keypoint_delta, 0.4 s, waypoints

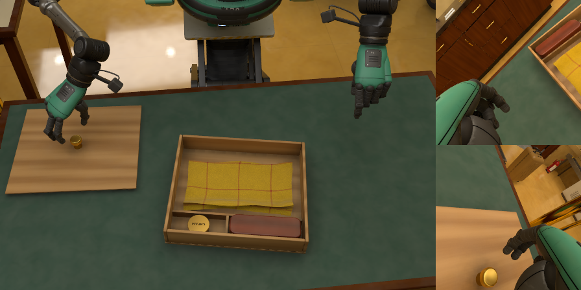R -364 931 809, -9 99 7, -67 -1 -74, 58, tips 15 10 125, 24 84 126, 7 84 125, -10 40 66, -21 39 60. L 316 812 788, 1 100 1, 8 -1 100, 38, tips 15 -10 124, 15 -83 125, 6 -43 74, -10 -41 66, -21 -39 60. Base. Camera 1008, 0 78 63, 100 0 0

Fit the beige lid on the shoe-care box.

R501528501499499497505500504t500503500i500498500m500498500r500500499l500499500 L500500500499500495500500504t500500500i500500500m500500500l500500500 B500500500
